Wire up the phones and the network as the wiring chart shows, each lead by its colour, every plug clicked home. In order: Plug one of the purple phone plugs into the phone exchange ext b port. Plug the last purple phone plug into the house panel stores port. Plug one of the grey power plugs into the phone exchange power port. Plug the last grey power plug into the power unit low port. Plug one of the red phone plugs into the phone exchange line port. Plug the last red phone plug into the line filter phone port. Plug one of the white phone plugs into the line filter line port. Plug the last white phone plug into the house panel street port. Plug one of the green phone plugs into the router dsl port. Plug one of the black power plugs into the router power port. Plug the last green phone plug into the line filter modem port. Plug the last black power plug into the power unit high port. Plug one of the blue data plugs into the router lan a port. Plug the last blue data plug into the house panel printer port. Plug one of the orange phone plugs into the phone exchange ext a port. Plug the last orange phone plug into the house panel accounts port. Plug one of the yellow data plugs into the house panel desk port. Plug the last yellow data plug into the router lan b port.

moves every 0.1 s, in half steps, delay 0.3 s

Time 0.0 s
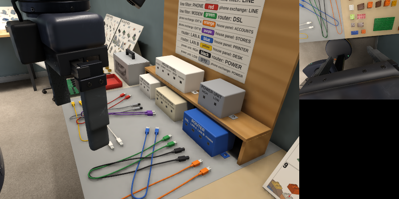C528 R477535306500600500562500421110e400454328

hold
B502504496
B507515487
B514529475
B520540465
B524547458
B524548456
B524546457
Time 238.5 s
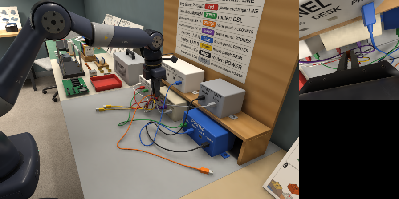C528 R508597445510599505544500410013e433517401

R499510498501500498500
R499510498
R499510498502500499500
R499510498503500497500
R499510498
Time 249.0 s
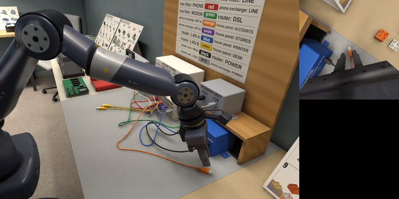C528 R543608360536593490473500404025e445520368

R498524499500504500500
R498512499
hold
R498498499
R498498499500500500475
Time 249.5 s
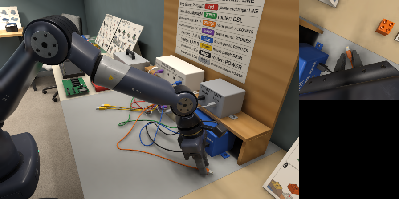C528 R542616360535593487464501407025e447523368

hold
hold
hold
hold
hold
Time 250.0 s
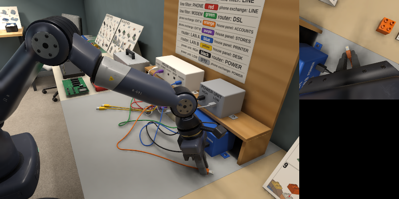C528 R542616360535593487464500407013e447523368

R493478502500494500500
R486456504500488500500
R477434506500484500500
R473422507500480500500
R472414510500478500500
R470416516500476500500
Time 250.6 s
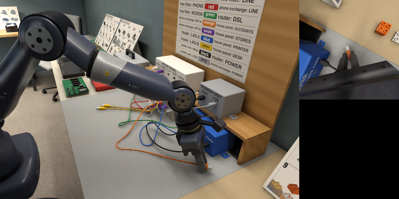C528 R540608361536593489471500404013e443518368

R466418530500474500500
R462426545500474500500
R458440563500474500500
R456452577501472502500
R455464589501472502500
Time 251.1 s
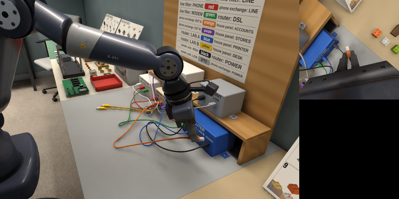C528 R531586368538592498494500400013e429506369

R455474595500474500500
R454480597500476500500
R455482595502476501500
R459484594502478501500
R464484594500482500500
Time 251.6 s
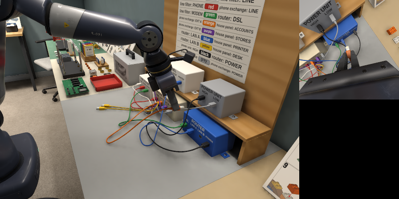C528 R520577390537593506517500401013e419501374

R467490590500484500500
R471492590502486501500
R477496585502488501500
R481498584502490501500
R482500580501492498500
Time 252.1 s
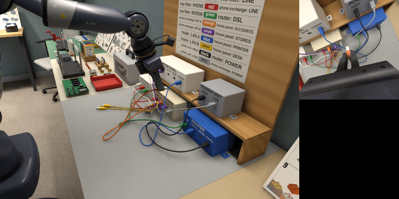C528 R509574415536593513534500406013e413498380

R485502579501494498500
R487504580
R487504578502496501500
R493506573502494501500
R501510565
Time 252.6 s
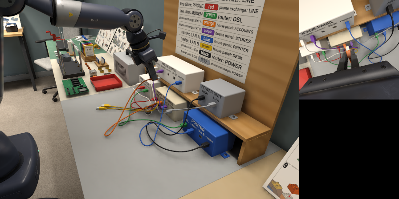C528 R505574438535592516541500409013e413500388

R513516554501498498500
R522518540
R524516526
R523514515
R513508506
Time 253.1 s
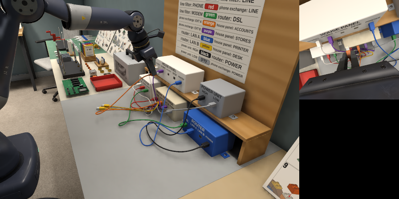C528 R505577456535592517544500410013e418505397

hold
R499498498
hold
hold
hold
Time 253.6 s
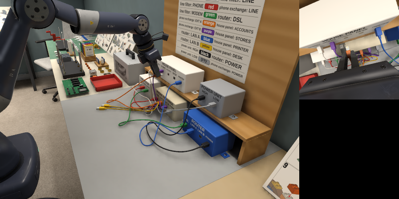C528 R509580459535592517544500410013e422509401

hold
hold
hold
hold
hold
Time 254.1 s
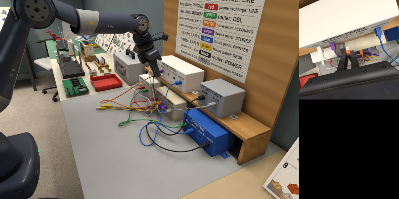C528 R509580459535592517544500410013e422509401

hold
hold
hold
hold
hold
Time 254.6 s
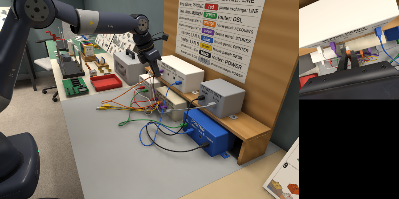C528 R509580459535592517544500410013e422509401

hold
hold
R504498499
R508498500
R510500501501498498500
R510498501
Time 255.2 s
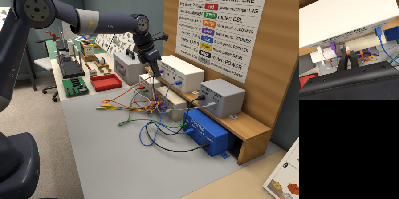C528 R509580459535592517544500410013e422509401

R510498501502500499500
R510498501
R510498501
R508498502501500498500
R508500502
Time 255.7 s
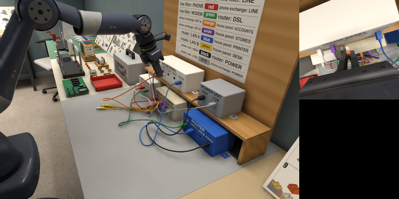C528 R512580460535592518545501411013e425511402

R510498503
R510498503
R508498502
R508498502
R510498503
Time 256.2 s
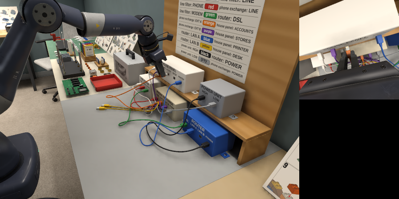C528 R515580461536591519545501411013e427513403

R509496505
R511496505
R511496505
R515496506
R517498507
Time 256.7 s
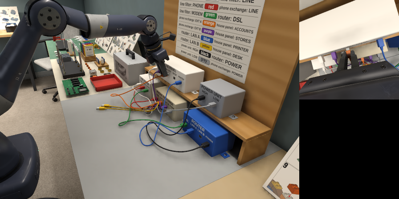C528 R517580462536592518545500411013e428515404

R519498508
hold
hold
hold
hold
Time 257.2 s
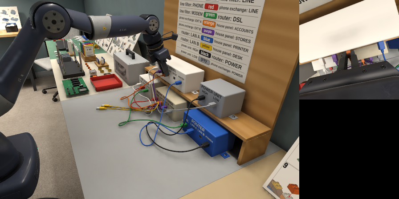C528 R519580463534592517545500411013e431517406

R510498503
R504498501
R500498500
R497498497
R495498496
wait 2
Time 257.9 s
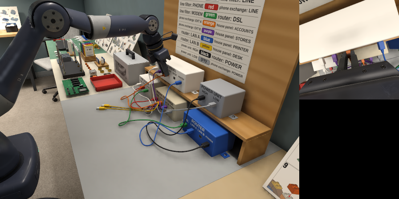C528 R519580463536592518545500411013e430516405

R499498498500500500500
hold
hold
hold
R499498498
hold
hold
hold
R499498498500500500512
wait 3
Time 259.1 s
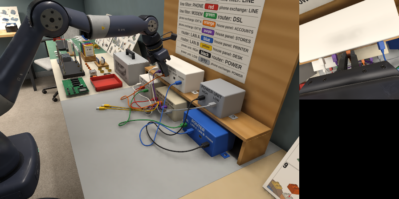C528 R519580463536591519545501411013e429516405

hold
R491484495
R482466490500498500500
R458458487499486502500
R432462484499468504500
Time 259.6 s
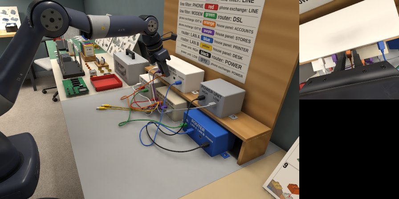C528 R519580463536591519545500411025e429516405

R421476485497452503500
R422492489497442503500
R429504493499438504500
R435508493499438502500
R443512496500440500500
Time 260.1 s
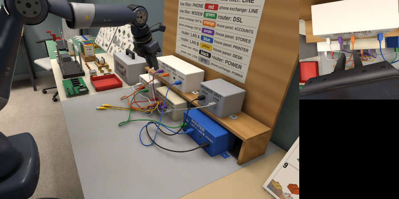C528 R501572460527592528572500430025e418505397

R448514499500440500500
R450514500499440502500
R451514498499440502500
R451516498500438500500
R451518498500438500500
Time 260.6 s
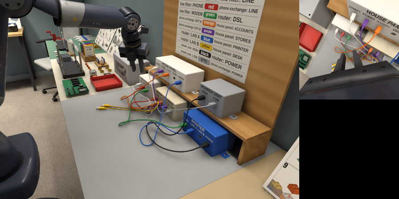C528 R487575459509593537597500475025e414501393

R451522496499438502500
R452524494500438500500
R453526496500440500500
R454528495500440500500
R454532495500438500500
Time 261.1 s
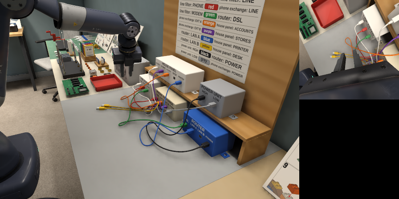C528 R472581458485593535592500539025e415502394

R454536493500438500500
R456540493500440500500
R458544494500440500500
R459548492499440502500
R461550492500444500500
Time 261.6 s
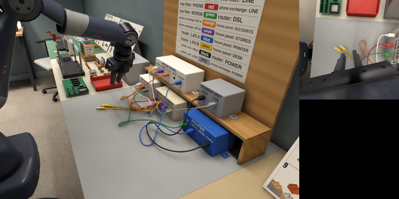C528 R460591457469593521556500583025e417505398

R471542493500456500500
R478530496500468500500
R488516497500482500500
R495504496500494500500
hold
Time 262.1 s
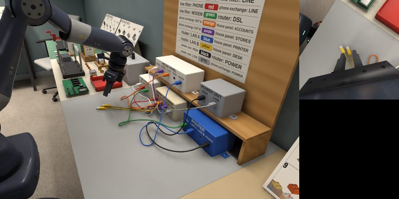C528 R452602456463593505515500599025e418508404

hold
R502514499500498500500
R503532497500498500497
R503542497
R503542497502498499500
R503536497
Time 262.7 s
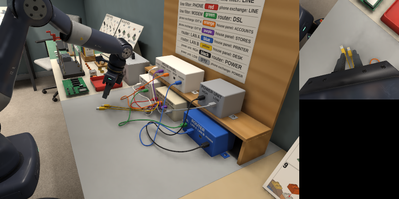C528 R451605455463593503509501600025e419509406

R501528496500500500500
R499514498
hold
hold
R501502498500500500478
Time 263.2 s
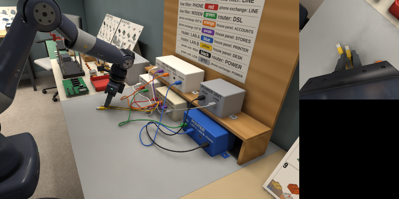C528 R452615455463593503508500600022e422513408

hold
R498502499
hold
hold
hold
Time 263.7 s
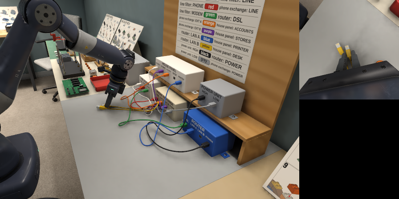C528 R452615455462593502508501600014e423513409

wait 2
R500488500500510500500
R504472499500520500500
R509454497502528499500
R514444494502534499500
R517444492500540500500
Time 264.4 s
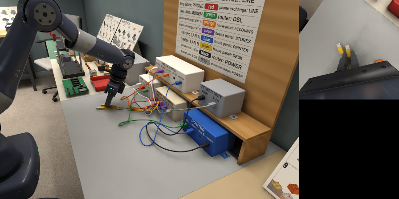C528 R452614455463593504513501599013e422513408

R519452493499542502500
R521458492500542500500
R526462489500542500500
R527466487500542500500
R529470486500544500500
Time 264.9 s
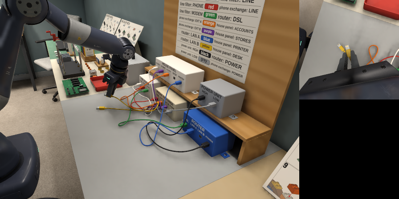C528 R457600454468593519551500586013e417505399

R532474484500544500500
R534476485500544500500
R534476485501546498500
R534476483501546498500
R534476485500546500500
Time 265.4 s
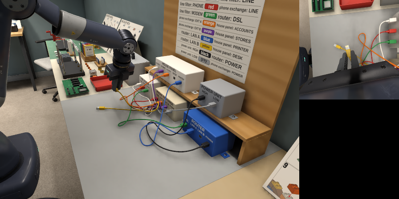C528 R466592450478593530582501558013e415502392

R535478487500546500500
R533480487500542500500
R533480487500542500500
R535480487501544498500
R534482489501542498500
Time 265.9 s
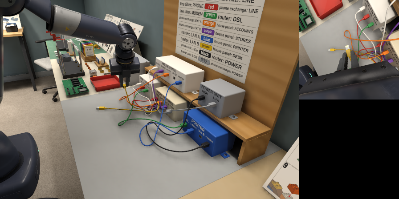C528 R475587447491593537598500522013e413500389

R536484492500542500500
R536484492500540500500
R533486493500540500500
R533486493501540498500
R533488495501538498500
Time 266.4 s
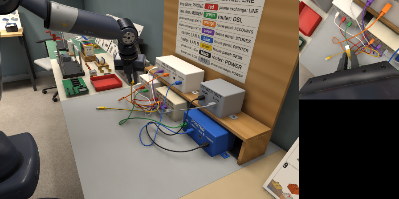C528 R485581444508592537598500478013e411499386

R535488496501538498500
R535490496500538500500
R535490496502538499500
R534490498502538499500
R534490498501536498500
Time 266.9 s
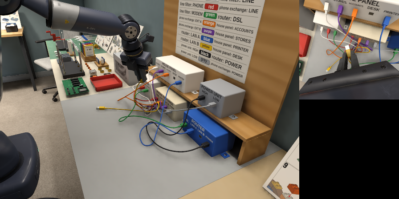C528 R494579444521592533585500447013e412499387

R535494500501536498500
R537496503501534498500
R539502509500530500500
R541508516500526500500
R539510518501520498500
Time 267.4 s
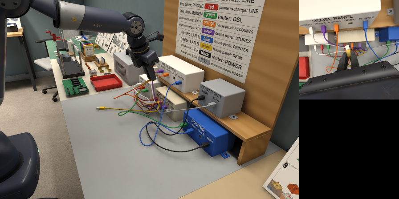C528 R505577444532592524559500419013e416502390

R529508515501514498500
R516504509
hold
hold
hold
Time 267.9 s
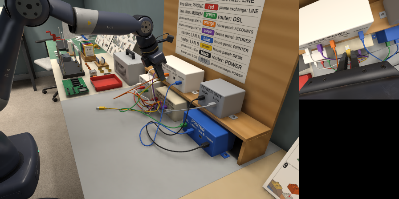C528 R514579448536592518544500410013e423507396

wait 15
R501500498
R506500500
R510498501
R510498501
R508498500
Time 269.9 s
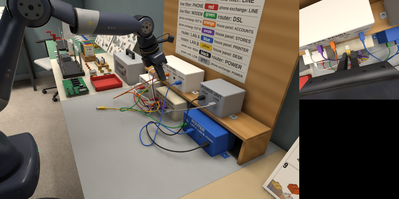C528 R514579448536592518545500411013e423508396

R510498501
R510498501
R510500501
R510498503
R508498502
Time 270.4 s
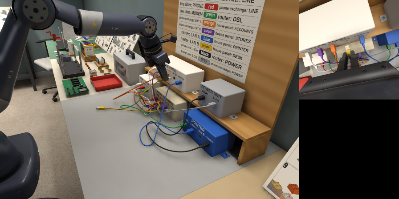C528 R517579449536592518545500411013e426510397

R508498502
R510498503
R510498503
R510498503
R510498503
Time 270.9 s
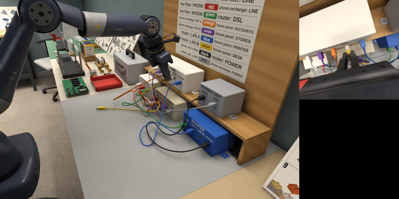C528 R520579450536592518545500411013e428511398

R511498505
R513498506
R513498506
R515498506
R519498508503500497500
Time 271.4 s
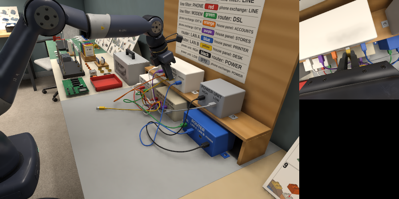C528 R522579451535592518545500411013e430514399

R517498507
hold
hold
hold
R511498505
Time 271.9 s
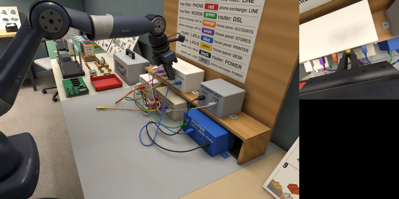C528 R524579452533593517545501411013e432516400

R508498502
R502498501
R499498498
R495498496
hold
